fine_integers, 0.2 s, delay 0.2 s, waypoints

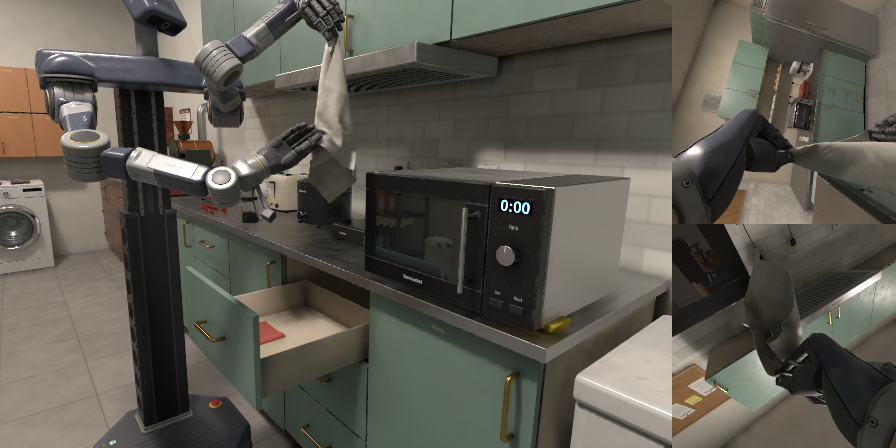R 602 210 1275, 60 59 55, -71 71 1, 0, tips 13 41 125, 20 51 126, 4 50 127, -13 47 121, -27 49 109. L 561 273 1511, 64 20 -74, -59 74 -31, 0, tips 15 -39 126, 20 -51 126, 4 -48 126, -12 -47 122, -28 -49 110. Camera 1411 -347 1271, -78 59 -19, 60 80 0
60240,21036,127510,-3769,9444,7235,0,1275,4113,12496,1988,5125,12584,382,5037,12660,-1254,4686,12121,-2723,4866,10921,56146,27254,151061,-9191,22265,-835,0,1516,-3915,12560,2031,-5065,12561,407,-4845,12644,-1244,-4726,12186,-2781,-4878,10963

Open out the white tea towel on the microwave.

58920,18119,129596,-3149,11503,5462,0,1761,6482,11518,1960,3871,12092,460,4232,12262,-1246,4757,12200,-2715,4862,10921,57064,27620,150738,-9135,22211,-788,58,1755,-6397,11568,1953,-3778,12110,474,-4109,12259,-1244,-4721,12187,-2773,-4875,10963
